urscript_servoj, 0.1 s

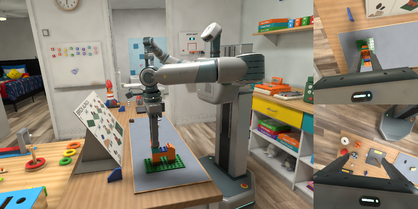R joints 151 81 -114 121 -62 116 -135, 363 -470 1050, 0 0 -100, 0 100 0, 128. L joints 109 54 -109 86 101 -87 -159, 647 423 881, 0 0 -100, -17 -99 0, 30. Torso joints 558. Base. Camera 858 1078 1224, -32 -91 -27, -94 34 -5
servoj([2.6341, 1.4140, -1.9913, 2.1156, -1.0835, 2.0183, -2.3610]) # right
rq_move(0) # right
servoj([1.8963, 0.9398, -1.8993, 1.5088, 1.7634, -1.5150, -2.7810]) # left
rq_move(194) # left
set_torso([0.558])
set_base([0.000, 0.000, 0.0000])

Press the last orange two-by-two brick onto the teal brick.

servoj([1.8883, 0.9402, -1.8996, 1.5057, 1.7595, -1.5085, -2.7842]) # left
rq_move(255) # left
set_base([0.000, 0.000, -0.0003])
